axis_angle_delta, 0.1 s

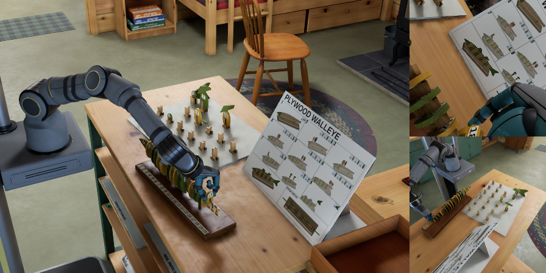R 412 -471 104, 3 -15 -99, 99 16 1, 11, tips 11 22 104, 16 55 105, 5 38 52. Base. Camera -118 -1549 1059, 36 76 -53, 90 -43 0

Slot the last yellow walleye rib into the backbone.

position: 0.0 0.0 -0.7; gripper: 0.0; thumb: 0.4 1.8 -0.5; index: 0.1 -1.9 -0.7; middle: 0.0 0.0 0.0
